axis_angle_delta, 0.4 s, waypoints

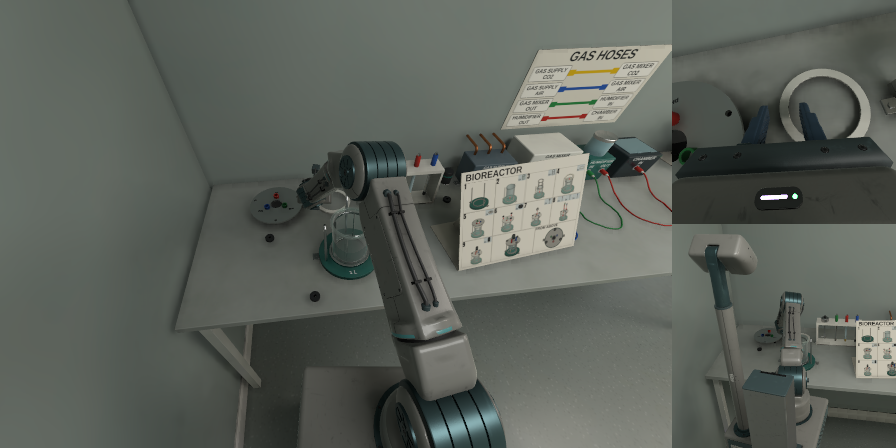R 763 225 37, 71 0 -70, 0 -100 0, 40. Base. Camera 3 151 734, 67 0 -74, 1 -100 0

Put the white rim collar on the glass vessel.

position: 1.6 0.0 -1.6; rotation: -0.01 0.11 0.99 0.4
base: 0.0 0.0 0.0
